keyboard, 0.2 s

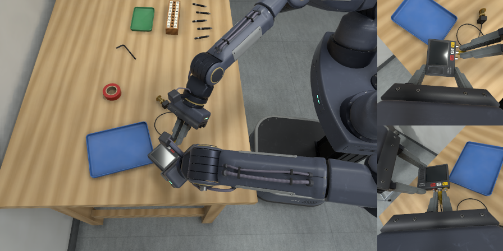R -17 689 316, -35 76 -55, -73 14 67, 9. L -20 693 237, -30 90 31, 70 -1 71, 69. Camera 775, 2 89 46, 100 -3 0

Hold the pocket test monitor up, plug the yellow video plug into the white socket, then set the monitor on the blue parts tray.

R> z15 L> x10
